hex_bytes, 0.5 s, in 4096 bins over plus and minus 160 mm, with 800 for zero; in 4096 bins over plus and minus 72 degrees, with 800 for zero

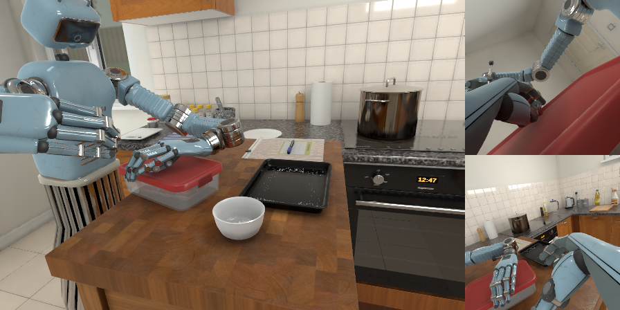R -276 110 438, -19 65 74, 97 0 25, 108, tips 16 23 126, 25 155 127, 7 155 127, -11 156 122, -28 156 103. L -216 284 654, -41 87 -28, 71 50 50, 22, tips 24 -117 99, 25 -155 127, 6 -155 127, -12 -156 122, -28 -156 103. Camera 339, -2 33 94, 100 6 0

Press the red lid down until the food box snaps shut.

80180080080080080000080080080080080080080080080080080080080080080093F99257F6ED80F6EACA1800800800800800800800800800800800800800800800
